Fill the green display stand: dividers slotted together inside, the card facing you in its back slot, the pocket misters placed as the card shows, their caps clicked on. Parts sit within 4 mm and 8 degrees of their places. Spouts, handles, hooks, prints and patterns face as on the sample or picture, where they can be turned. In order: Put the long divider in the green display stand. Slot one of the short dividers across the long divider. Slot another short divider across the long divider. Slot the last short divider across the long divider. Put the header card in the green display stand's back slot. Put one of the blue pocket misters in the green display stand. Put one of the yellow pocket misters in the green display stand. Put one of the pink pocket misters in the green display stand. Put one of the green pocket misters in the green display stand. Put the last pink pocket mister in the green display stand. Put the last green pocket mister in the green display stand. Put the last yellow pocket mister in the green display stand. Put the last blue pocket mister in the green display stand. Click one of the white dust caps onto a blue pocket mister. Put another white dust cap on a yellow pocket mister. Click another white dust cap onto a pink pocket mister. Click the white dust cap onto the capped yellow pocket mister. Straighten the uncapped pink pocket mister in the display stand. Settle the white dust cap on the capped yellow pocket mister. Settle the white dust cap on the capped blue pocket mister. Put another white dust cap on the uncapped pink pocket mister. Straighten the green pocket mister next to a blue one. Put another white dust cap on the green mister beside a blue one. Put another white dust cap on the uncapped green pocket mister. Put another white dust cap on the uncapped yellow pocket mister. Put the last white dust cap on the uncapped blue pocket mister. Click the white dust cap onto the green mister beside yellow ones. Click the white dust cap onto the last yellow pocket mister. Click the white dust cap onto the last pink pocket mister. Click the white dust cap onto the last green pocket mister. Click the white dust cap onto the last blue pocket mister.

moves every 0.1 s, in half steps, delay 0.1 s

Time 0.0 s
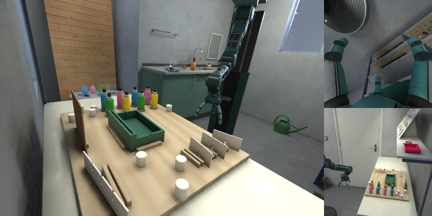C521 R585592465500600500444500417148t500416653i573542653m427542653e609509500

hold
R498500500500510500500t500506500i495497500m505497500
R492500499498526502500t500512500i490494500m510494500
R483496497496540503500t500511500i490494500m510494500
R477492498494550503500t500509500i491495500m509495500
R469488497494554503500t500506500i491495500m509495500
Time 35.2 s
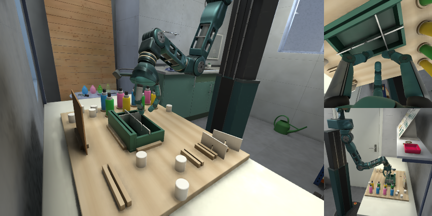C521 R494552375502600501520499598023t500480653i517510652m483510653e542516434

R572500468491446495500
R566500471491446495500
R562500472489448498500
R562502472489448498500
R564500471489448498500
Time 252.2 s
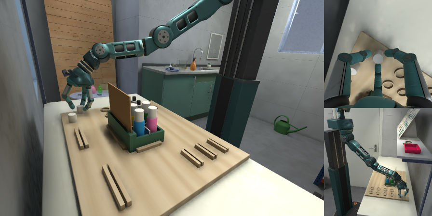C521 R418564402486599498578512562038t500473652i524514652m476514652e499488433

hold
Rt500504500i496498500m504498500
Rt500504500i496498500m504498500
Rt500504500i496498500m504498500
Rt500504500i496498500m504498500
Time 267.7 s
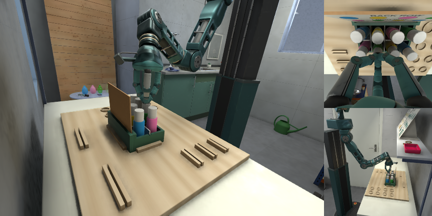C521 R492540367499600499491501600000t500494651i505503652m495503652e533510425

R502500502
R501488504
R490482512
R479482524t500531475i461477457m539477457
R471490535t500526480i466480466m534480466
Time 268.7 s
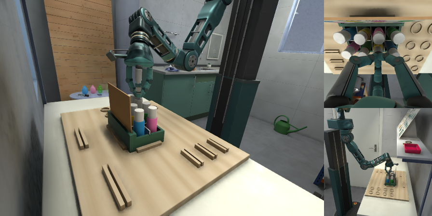C521 R484538375500600500491500600000t500492651i506503652m494503652e530510428

R500520500i497498498m503498498
R500522502
R500528502t500498501i501501501m499501501
R502532500
R502532500t500499501i502501501m498501501
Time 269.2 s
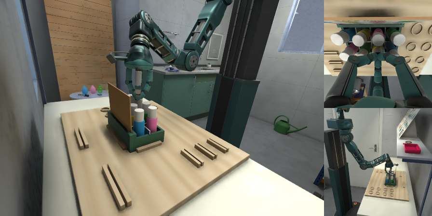C521 R484540375499600499491501600000t500490651i506504651m494504651e530510429

Ri501501501
R500520500t500500501m499501501
R500508502
R500498502t500510494i487492490m513492490
R500488500t500524483i470483472m530483472
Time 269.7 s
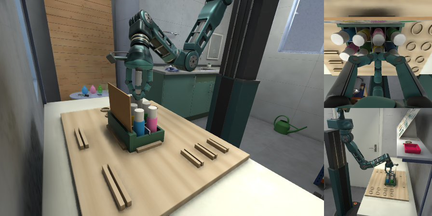C521 R484540375500600500491500600000t500491651i507504652m493504651e530510429

R502488500t500533471i461477453m539477453
Rt500531474i462478456m538478456
R502498502m538478457
Ri462478457
hold
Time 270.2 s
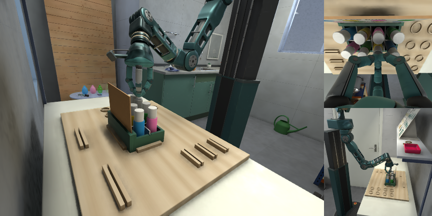C521 R485538375500600500491500600000t500494649i505503649m495503649e530510428

Rt500531475
Rt500530475
Rt500525480i467481465m533481466
Rt500520485i472484474m527484474
Rt500514490i478488482m521488482
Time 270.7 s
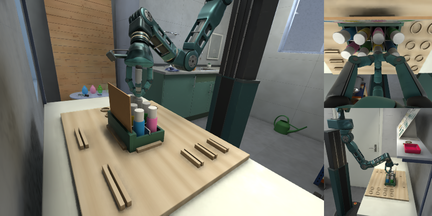C521 R485538375500600500491500600000t500493649i505503650m495503649e530510428

Rt500508494i485492489m514492489
Rt500502498i493496495m507496495
Rt500496501i501501500m499501500
Rt500495502i502501501m497501501
Ri502501500
Rt500510495i488493491m512493491
Rt500525483i471483473m529483473
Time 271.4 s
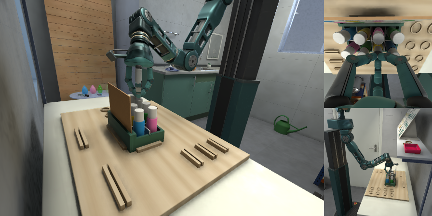C521 R485538375500600500491500600004t500488650i508504650m492505650e530510428

Rt500533473i463479457m537479457
Rt500526479i468481465m532481465
Rt500520485i473485474m527485474
Rt500514490i479488482m521488482
Rt500509494i486492489m514492489
Rt500503498i493496495m507496495
Rt500497501i501501500m499501500
Rt500494502i505503502m495503502
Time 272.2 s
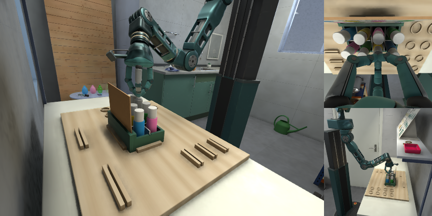C521 R485538375500600500491500600000t500492648i506503648m494504648e530510428

Rm496502502
Rt500505498i493496496m507496496
Rt500522487i474485479m526485479
Rt500533475i463478459m537479459
Rt500527479i467481465m533481465
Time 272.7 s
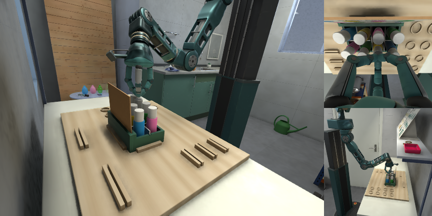C521 R485538375500600500491500600000t500493648i505503647m494503647e530510428

Rt500521485i473484474m527484474
Rt500515489i479488481m521488482
Rt500509494i485492489m514492489
Rt500504497i492496495m507496495
Rt500498501i499500500m500500501
Rt500494503i505503503m495503503
hold
Rt500503498i495497497m505497497
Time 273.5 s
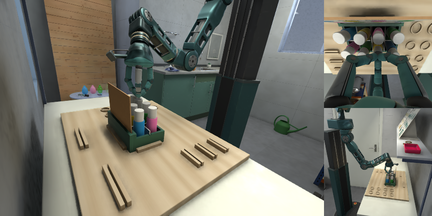C521 R485538375500600500491500600006t500488650i509505650m491505650e530510428

Rt500521487i476486480m524486480
Rt500533475i463479460m537479460
Rt500528479i467481464m533481464
Rt500521484i472484473m528484473
Rt500515489i478487481m522487481
Rt500510493i484491488m516491488
Rt500504497i491495494m508495494
Rt500498501i499499500m501500500
Rt500493502i505503503m495503503
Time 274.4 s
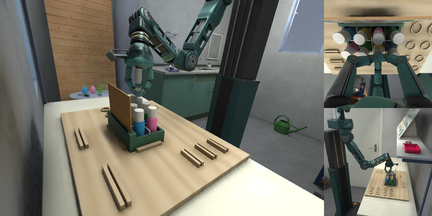C521 R485538375500600500491500600000t500493648i506503647m494503647e530510428

Rt500494502
Rt500503498i496498497m504498497
Rt500521488i476486480m524486480
Rt500533476i464479461m537479461
Rt500528479i467481464m533481465
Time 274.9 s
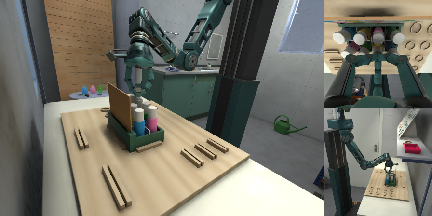C521 R485538375500600500491500600000t500492647i506503647m494503647e530510428

Rt500521484i473484473m527484474
Rt500515489i479488481m521488482
Rt500510494i485491489m515492489
Rt500504497i492495494m508496495
Rt500498501i499500500m501500500
Rt500493503i505503504m495503504
hold
Rt500503498i495497497m504498497
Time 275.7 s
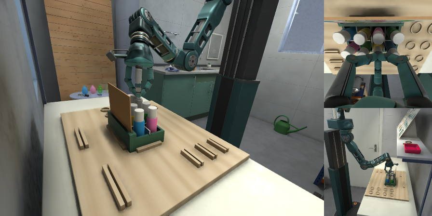C521 R485538375500600500491500600004t500488649i508505649m492505649e530510428

Rt500521487i476486479m524486479
Rt500533476i463479460m537479461
Rt500528479i467481464m533481465
Rt500521484i473484473m527484474
Rt500515489i478488481m521488482
Rt500510493i485491488m515491489
Rt500504497i492495494m508496495
Rt500498501i499499500m501500500
Rt500493503i505503503m495503503
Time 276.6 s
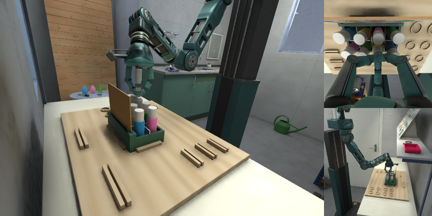C521 R485538375500600500491500600000t500492647i506504647m494503647e530510428

hold
Rt500502500i497498499m502499499
Rt500520489i477487482m522487483
Rt500532477i464479463m536479464
Rt500528478i467481463m533481464
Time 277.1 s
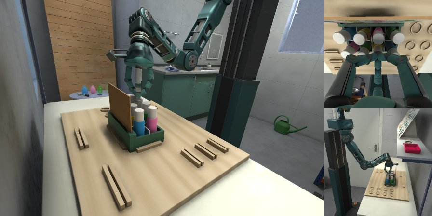C521 R485538375500600500491500600000t500492648i506503648m494504647e530510428

Rt500522484i472484473m527484474
Rt500516489i478487481m521488482
Rt500510493i485491488m515491489
Rt500504497i492495494m508495495
Rt500498500i499499499m501500500
Rt500494502i505503503m495503503
hold
Rt500499501i501501501m499501501
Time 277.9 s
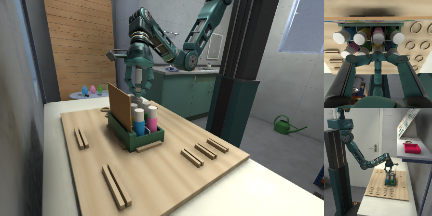C521 R485538375500600500491500600006t500488649i509505649m491505649e530510428

Rt500516491i480489485m519489485
Rt500530480i465480466m534480467
Rt500530476i465480460m535480461
Rt500523483i471483470m529483471
Rt500517488i476486479m523487480
Rt500512492i483490486m517490487
Rt500506496i489494492m510494493
Rt500500499i497498498m503498499
Rt500494503i504502503m495503503
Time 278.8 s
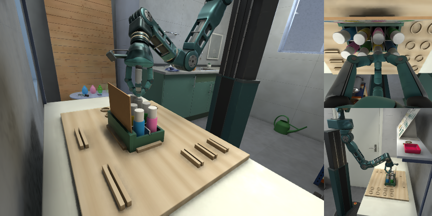C521 R485538375500600500491500600000t500493647i506503647m494503647e530510428

Rt500494503i504502503
Rt500497501i501501501m498501501
Rt500515491i481489485m519489486
Rt500530479i466480466m534480467
Rt500531476i465480460m536480460
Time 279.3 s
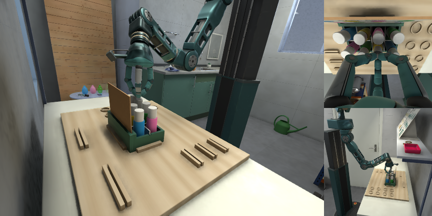C521 R485538375500600500491500600000t500490648i506504648m493504648e530510428

Rt500524482i469482468m531482468
Rt500518486i475485476m525485476
Rt500512491i481489484m519489484
Rt500507495i487493491m513493491
Rt500501499i495497497m505497497
R498498498t500495502i503501502m498501502
R487492492t500493503i505503503m495503503
R475488484
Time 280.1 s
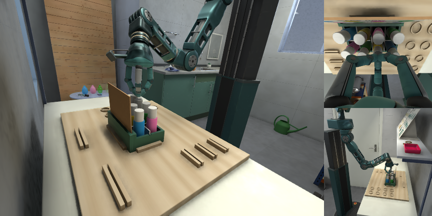C521 R484538375500600500491500600002t500490648i507504648m493504648e529509428

R464492475t500512494i485491489m515492489
R459500474t500528481i468482470m532482470
R471508480t500533475i464479459m536479459
R484514488t500524482i470483469m530483469
R495516495t500518488i475486478m524486478
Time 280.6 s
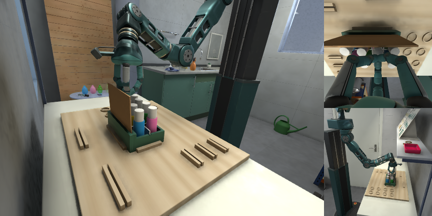C521 R476537370501600500491500600000t500494647i505503647m495503646e523504424

R500516500t500512492i482489485m518490485
R500518502t500507496i488493492m511493492
R500518500t500501499i496497497m504498497
R500520502t500494502i503502502m497502502
R500526502t500508496i487492491m514492491
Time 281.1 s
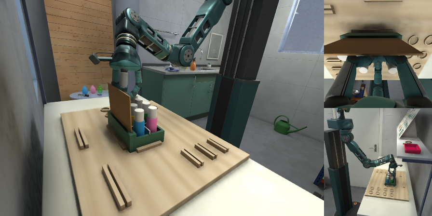C521 R475541369500600499491501600000t500493647i506503647m494504647e523505424

Rt500522485i472484474m529483474
R500522502t500529478i464479461m536479461
R500512502t500528479i464479462m535480462
R500500502t500528479m536479462
R500488502i464479462m536479463
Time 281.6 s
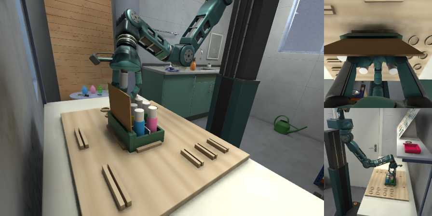C521 R475541369500600499491501600000t500494646i505503647m495503646e523505424

R499478504
R492476513t500529478i463479460m537479461
R482482525
R473490537t500530477i462478459
R468498542m537478460
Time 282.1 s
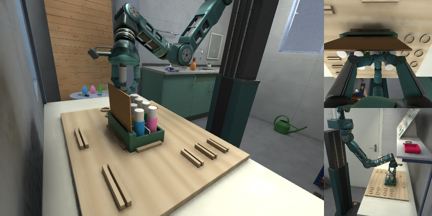C521 R472536373500600500491500600000t500494648i505503648m495503648e521504425

R478504528i462478458m538478459
Rt500531476
Rt500527479i465480463m535480464
R502500500t500522484i470483472m529483472
Rt500516489i476486480m524486480
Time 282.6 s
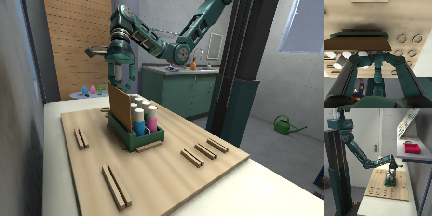C521 R469537378500600500491500600000t500494648i505503649m495503649e519504427

Rt500510493i483490487m517490487
Rt500504497i490494493m509495493
Rt500498500i498499498m501499498
Rt500496502i502501501m498501501
Rm498501501
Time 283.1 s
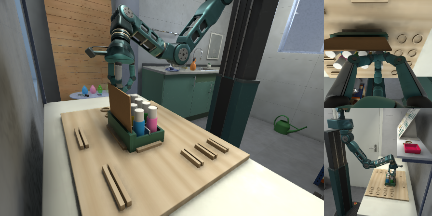C521 R469537378500600500491500600000t500492649i506504650m494504649e519504427

Rt500501499i497498498m503498498
Rt500517489i479488482m521488482
R498502500t500530478i466480463m534480464
R497508505t500530476i465480459m535480460
R497514507500500502500t500523482i471483469m529483470
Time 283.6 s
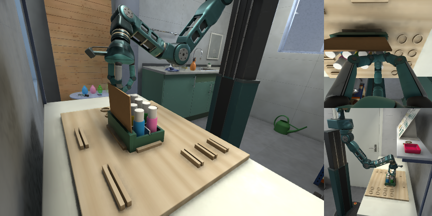C521 R469537378500600500491500600000t500494648i505503648m495503648e519504427

R501516504t500517487i476486478m523487478
R500516502t500511492i483490485m517490486
R500516500t500506496i490494492m510494492
R500518500t500499500i497498498m502499498
R500522502t500509495i486492490m514492490
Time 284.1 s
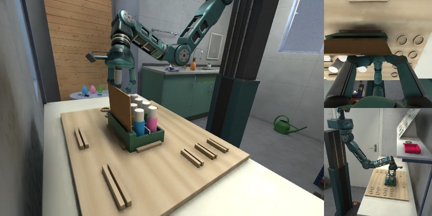C521 R468540378499600500491500600000t500493647i506503647m494503647e520505428

R500526502t500522485i471483473m529483473
Rt500529478i464479461m536479461
R500520502
R500508502t500528479i464479462m536479462
R500496502
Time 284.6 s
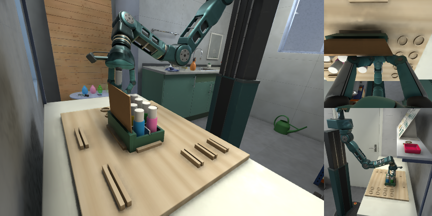C521 R468541378499600499491501600000t500494646i505503647m495503647e521505428

R500486502t500529479i463479461
R505478503t500529478m537479461
R518476513t500530477i463478459
R534482523m537478460
R543494530i462478458
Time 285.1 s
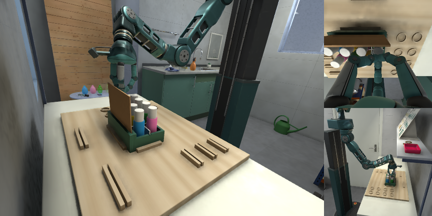C521 R472536381499600500491500600000t500494648i505503649m495503648e522506429

R541504530m538478459
R527510520t500531476
R514514510t500529477i463479459m536479460
R505518503t500524482i468481468m532482468
R502520502t500519486i473485476m526485476
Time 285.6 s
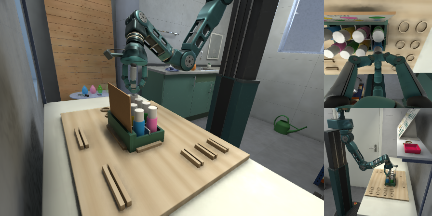C521 R479539386499600500491500600000t500494649i505503649m495503649e528511433

R500518500t500513491i480488483m520488483
R500518500t500512493i481489486m518489486
R500526500t500525481i468481467m532481467
R500528500t500530476i463478458m537478458
hold
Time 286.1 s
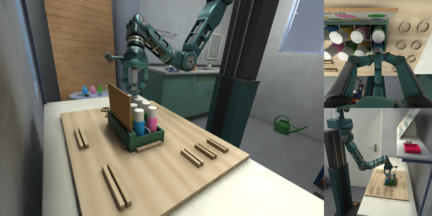C521 R479540386498600499491501600000t500494648i505503649m495503649e529511434

R498524500t500530476
R498512500
R500500500i462478458
R500490500
R500482500m538478458
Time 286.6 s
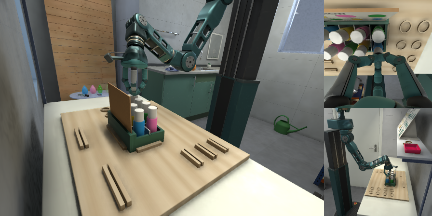C521 R479540386500600500491500600000t500494648i505503649m495503648e529511433

R500484500t500531476
hold
Rm538478458
hold
hold
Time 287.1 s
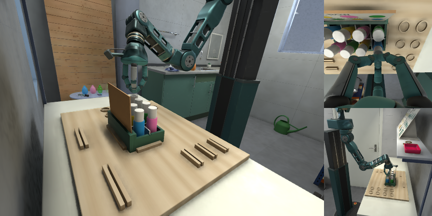C521 R479538386499600500491500600000t500494649i505503649m495503649e528510433

Rt500530475
Rt500526479i466480464m534480464
Rt500521484i471483473m529483473
R504492499t500517487i475485477m525486477
R507476495t500503495i490494490m510494490
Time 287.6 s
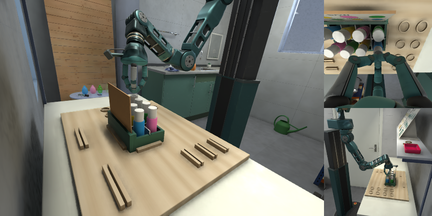C521 R479537386500600500491500600000t500494649i505503649m495503649e528510433

R523464482t500485502i511506501m489506501
R551462464t500477504i521512504m479512504
R573466450
R582476444t500490502i513507503m487507503
R584484442
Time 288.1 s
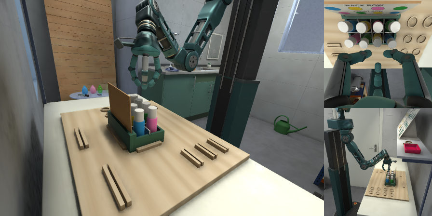C521 R494528375499600500491500600040t500471652i524514653m476514652e532511427

R584486442t500501500i501500500m499500500
R584486442i499499500m501500500
R582486442
R582486442t500501500m501499500
R584486442m501499500
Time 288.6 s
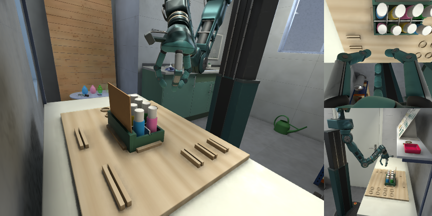C521 R516525359499600500491500600040t500472652i524514653m475514652e542510419

R584488442
R582490442i499500500
R569496450t500501500i499499500m501499500
R550510468
R527514481
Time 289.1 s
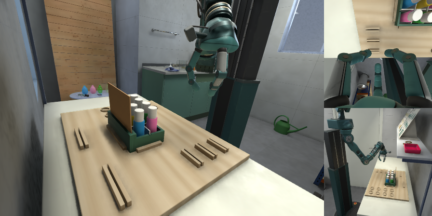C521 R535523346499600500491499600037t500473652i523514653m477514652e549508411

R509510494
R500502500
hold
hold
hold
hold
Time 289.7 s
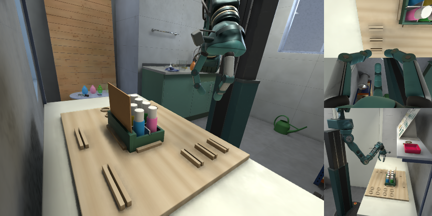C521 R537525345499600500491500600036t500474652i523513653m477513652e551509411

hold
hold
hold
hold
hold
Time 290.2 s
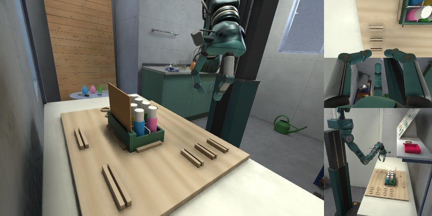C521 R537525345499600500491500600036t500474652i523513653m477513652e551509411

hold
hold
hold
hold
hold
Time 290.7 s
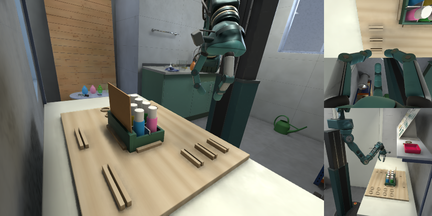C521 R537525345499600500491500600036t500474652i523513653m477513652e551509411

done
